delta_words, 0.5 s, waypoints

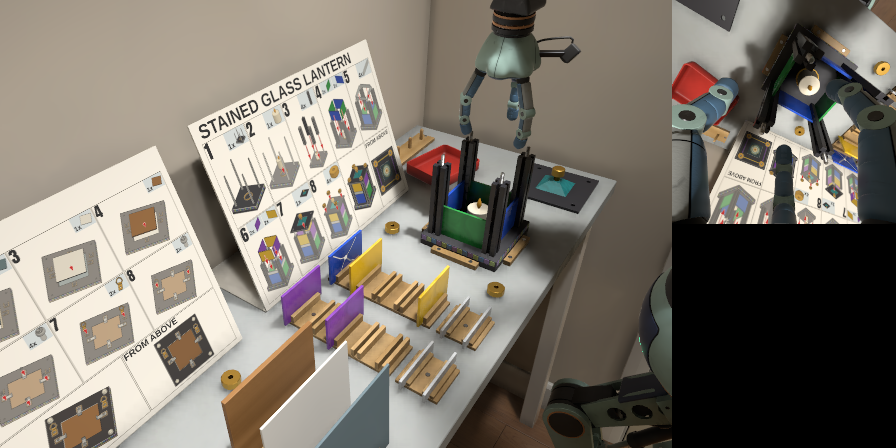R 252 413 849, 2 100 3, -59 4 -81, 88, tips 0 -54 153, 44 25 153, -44 25 153. Base. Camera 1396, -2 58 81, 100 3 0

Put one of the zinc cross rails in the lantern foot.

R open 55t500471494i527516494m473516494 B500500500
